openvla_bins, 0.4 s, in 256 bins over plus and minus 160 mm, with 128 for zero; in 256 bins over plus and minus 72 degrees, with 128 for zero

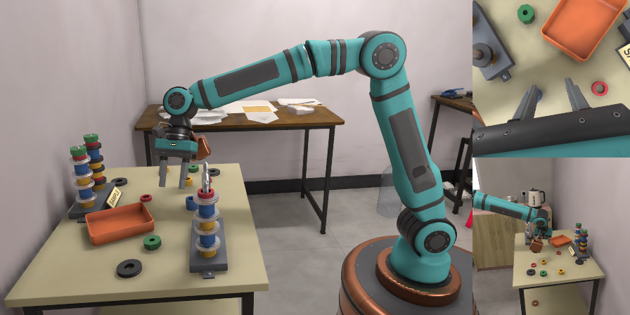R -177 72 985, -10 99 -7, -97 -8 25, 48. Camera 489, -1 -94 -35

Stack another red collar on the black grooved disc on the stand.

81 125 158 129 128 128 111
